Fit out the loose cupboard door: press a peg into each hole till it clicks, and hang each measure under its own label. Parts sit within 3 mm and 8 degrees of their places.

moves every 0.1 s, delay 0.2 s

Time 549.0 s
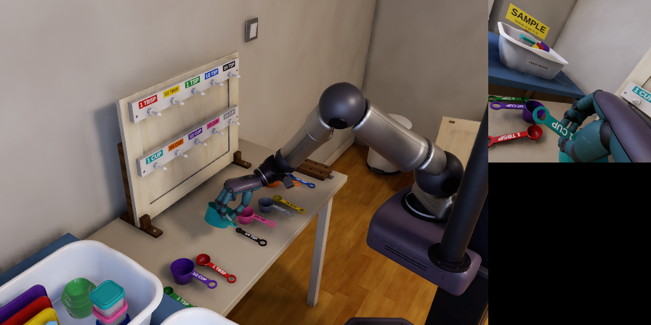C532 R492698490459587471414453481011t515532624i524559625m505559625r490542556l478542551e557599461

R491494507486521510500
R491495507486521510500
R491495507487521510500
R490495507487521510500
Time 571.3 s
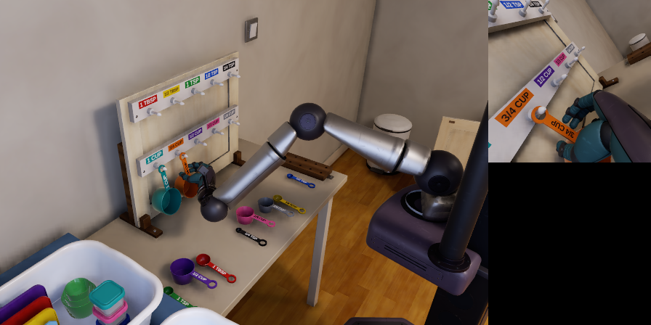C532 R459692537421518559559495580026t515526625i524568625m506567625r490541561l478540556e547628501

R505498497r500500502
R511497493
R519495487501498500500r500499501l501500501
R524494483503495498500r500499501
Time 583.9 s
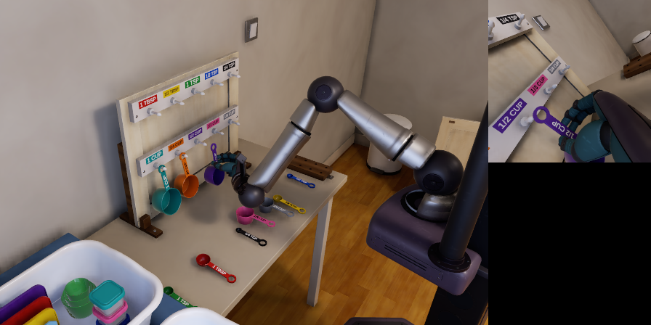C532 R481690550419516556556498583012t515534624i524561625m506560625r490543556l478541551e560616518

Rt500519493i498491497
hold
hold
R496499503502501499500
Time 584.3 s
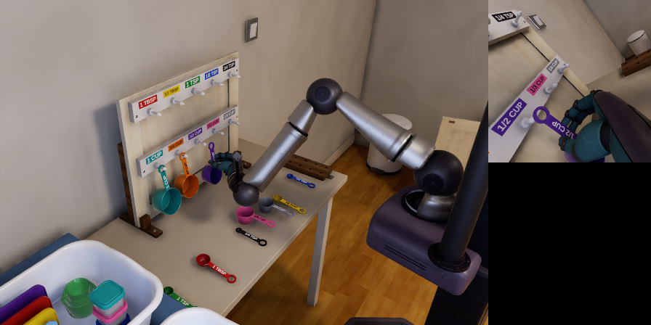C532 R480690551420517557558499582012t515534624i523561625m506560625r490543556l478541551e559618518

R492499505503501497500
R488499507503501497500
R487499509
R488499510
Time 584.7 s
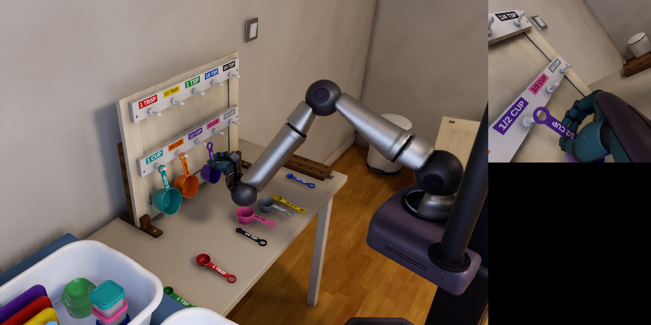C532 R478690552420517558558497581012t514534624i523561625m506560625r490543556l478541551e558619518

R489499510
R490500508
R492501506
R495503504
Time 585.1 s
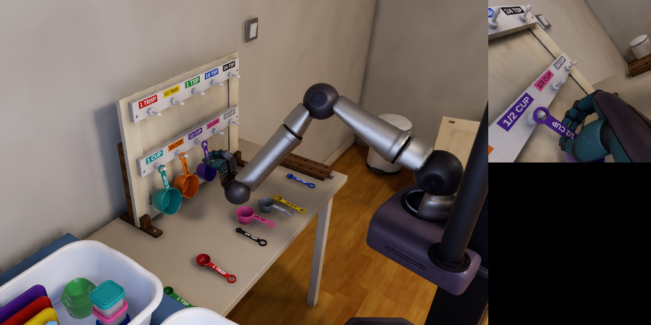C532 R474690555421517559559495581012t514534624i523561625m506560625r490543556l478541551e557621517

R499504502
R500503501
R501501500
hold
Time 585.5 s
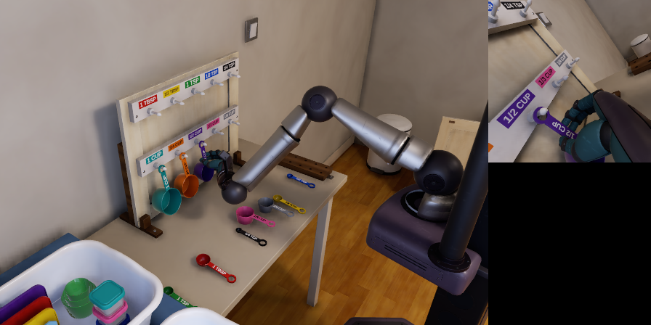C532 R472691557421517559559495581012t514534624i523561625m506560625r490543556l478541551e556623517

hold
Rt501509498i500495499m500494498
Rt499500500i500499500m500499500
Rt500498500i500502500m500502500
Rt499497500i499504500m500504500
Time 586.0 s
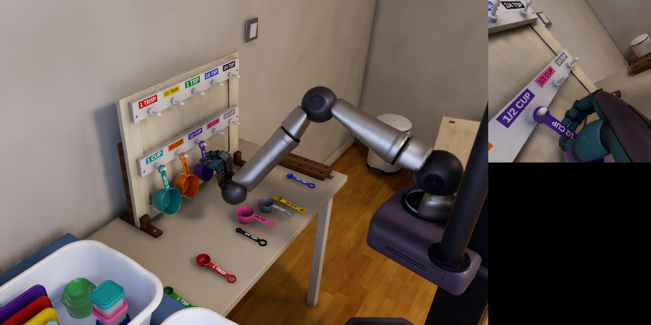C532 R472691557421517559559495581012t515534624i523561625m506560625r490543556l478541551e556623517

Rt500494500i500507500m500507500r500499502l500499501
Rm500505500r500496504l500498505
Ri501501500r500499505
Rr500499503
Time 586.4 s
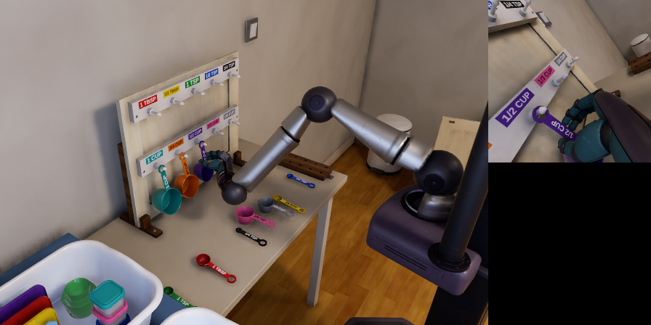C532 R472692556421518558559495581020t514530625i523565625m507565626r490543556l478541551e556623517

Ri500499500r500501504l501500502
R502499500l501500502
R503499499r500501503
R505498497r500500502l500500502
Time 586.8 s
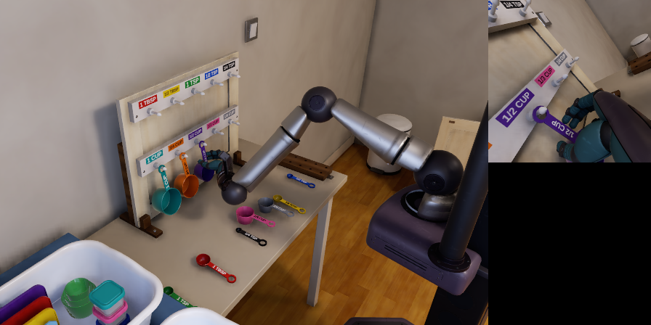C532 R472691556421517559559495581026t515526625i524567625m507568626r490541561l478539556e556623517

R511497493l500500502
R519495487501499499500r500499501
R526494483504495498500r500499501
R528494482507489495500r500499501
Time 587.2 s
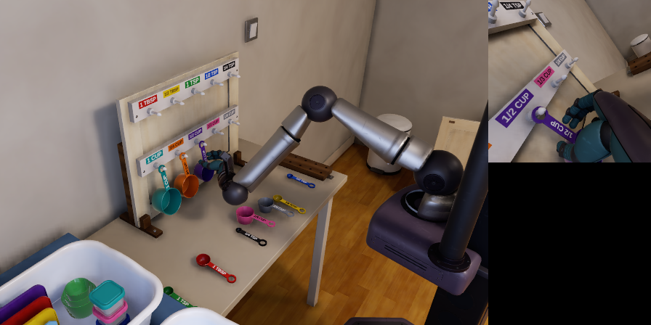C532 R473691556421517558559495581026t515526625i523567625m507568626r490541564l478539558e556623517

R526495485511484492500
R522496487512481491500
R519497489513480490500
R517498490513480490500
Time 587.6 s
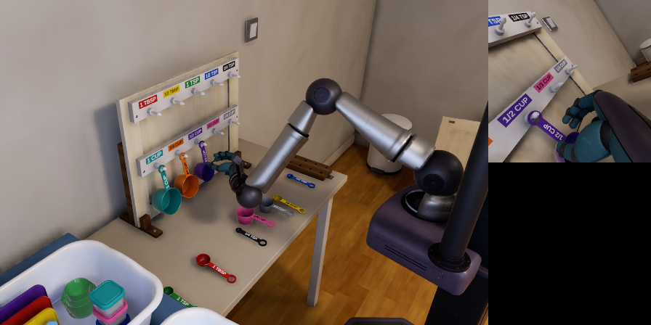C532 R481690550417518552551488585026t515526625i523567625m507568626r490540566l478539559e559617517

R517499491514480490500
R516498491514480490500
R516499491513480490500
R515498490513480490500
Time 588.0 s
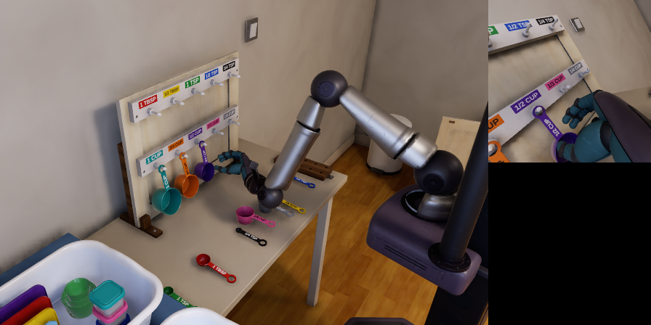C532 R486689546409521536529470591026t515526625i523567625m507568626r490540566l479539559e561611516

R515499490513479490500
R515499490514479490500
R515500491514479490500
R515500490513480490500
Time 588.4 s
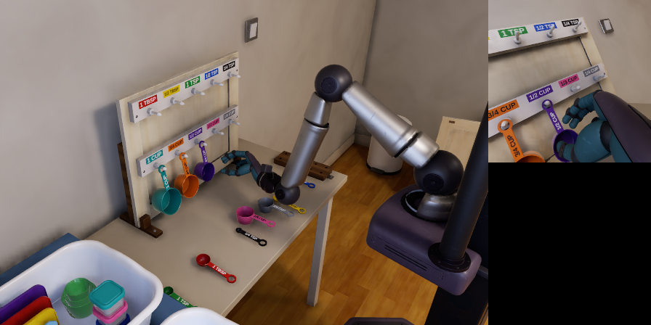C532 R490689543406527519505455589026t515526625i523567625m507568626r490540566l479539559e563607516

R514500490513480490500
R514500490513480490500
R514500490514480490500
R514500490514480490500
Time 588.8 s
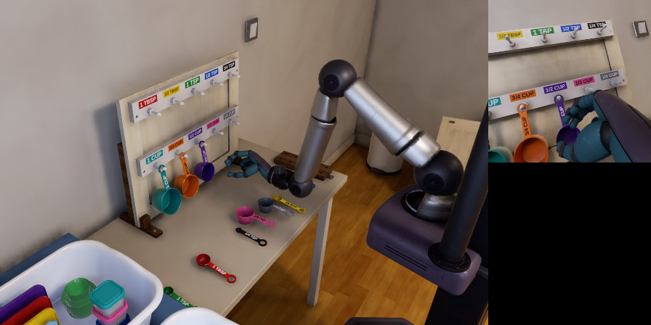C532 R494690539407536503480444580026t515526625i523567625m507568626r490540566l479539559e566604515

R513500489514479490500
R513500489513479490500
R513501490513479490500e503490493
R513502490513480490500
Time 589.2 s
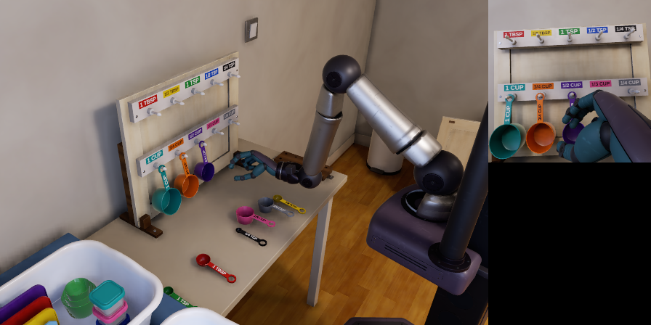C532 R498690535412547489458436564026t515526625i523567625m507568626r490540566l479539559e568600514

R512501490514480490500
R511501490514480490500
R511502489514480490500
R511502489513479490500
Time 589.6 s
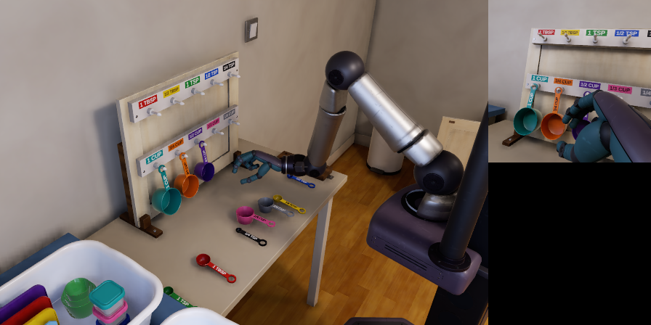C532 R502691531422559478438434543026t515526625i523567625m507568626r490540566l479539559e569597512

R511503489513479490500
R511503490513480490500
R511503490514480490500
R510504490514480490500
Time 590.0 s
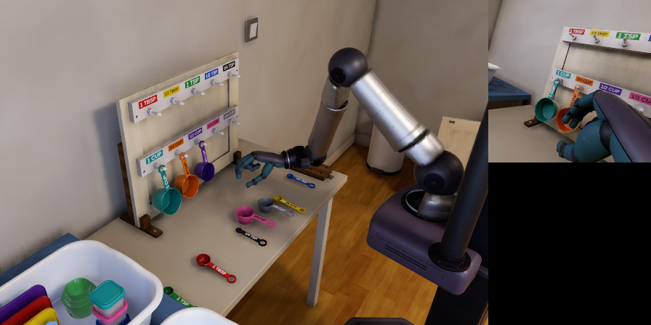C532 R505693528435570472424437518026t515526625i523567625m507568626r490540566l479539559e570594509

R509505490514480489500
R509505491514480489500
R508505491514480490500
R508506491514480490500
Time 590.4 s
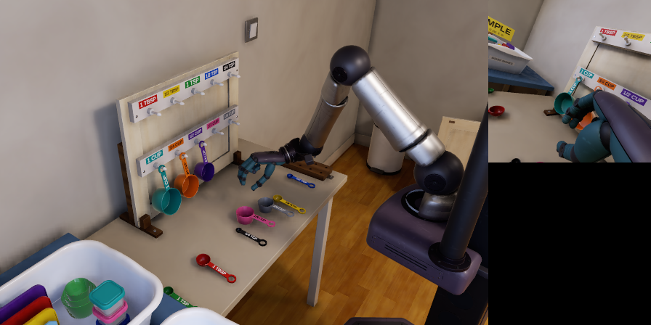C532 R509695524450581470417445492026t515526625i523567625m507568626r490540566l479539559e570592506

R508507491514480490500
R507507491513480489500
R507507492513480490500
R506508492513480490500e490503482
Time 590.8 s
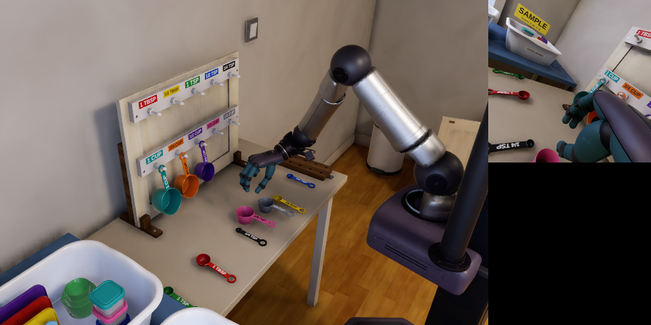C532 R512697522465590474416458466026t515526625i523567625m507568626r490540566l479539559e569590501

R505509493514480490500
R505511493514479489500
R504513493514480489500
R504515494514480490500
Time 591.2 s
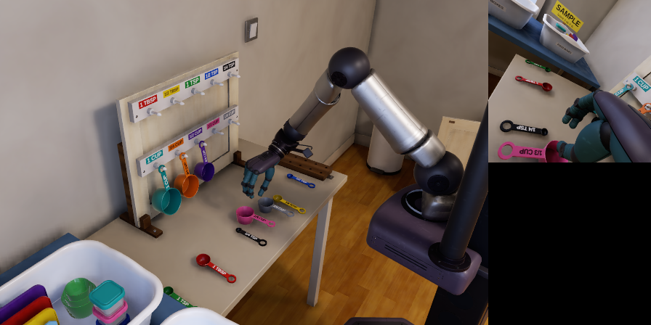C532 R514700519481596482422474443026t515526625i523567625m507568626r490540566l479539559e566591496

R503518495513482491500
R502523496510485492500
R502522497507489494500
hold
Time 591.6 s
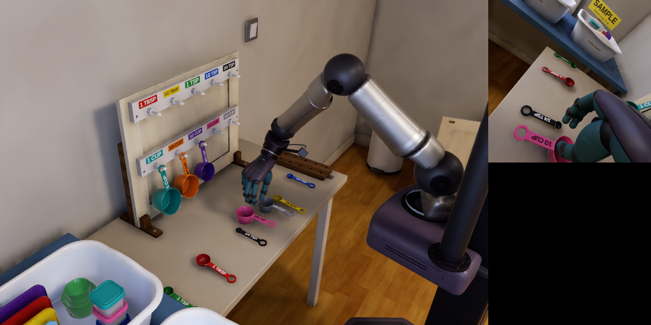C532 R515705518494600494434492425026t515526625i523567625m507568626r490540566l479539559e563593490

R502507499502497499500
hold
R501500500
hold
